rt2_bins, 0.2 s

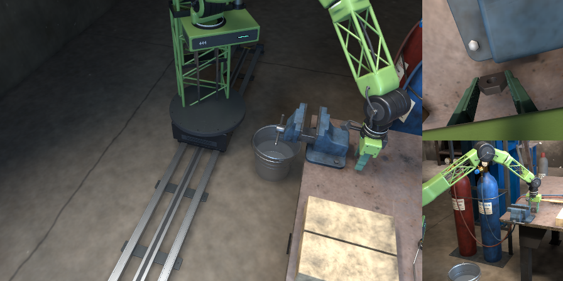R 1007 242 24, 0 0 -100, -83 56 0, 49. Base. Camera 1519 -404 841, -66 19 -73, 28 96 -1

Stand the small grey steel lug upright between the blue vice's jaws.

0 128 128 159 128 128 128 156 128 128 128
